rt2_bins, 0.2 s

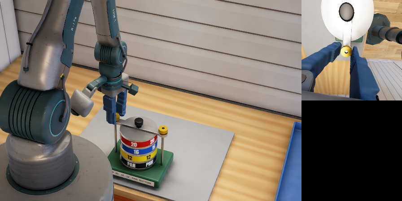R 408 -130 203, 0 1 -100, -84 54 0, 30. Base. Camera -834 -267 1203, 80 1 -60, 3 -100 2

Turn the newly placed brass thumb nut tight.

0 128 128 128 128 128 128 192 128 128 128
